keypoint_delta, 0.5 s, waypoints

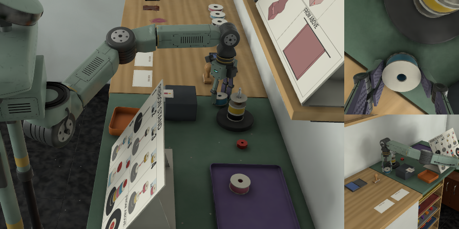R 224 877 1335, 0 100 0, -73 0 -68, 56. Base. Camera 910, 3 59 81, 100 -5 0

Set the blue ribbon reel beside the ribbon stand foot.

R500506501510500509489500489
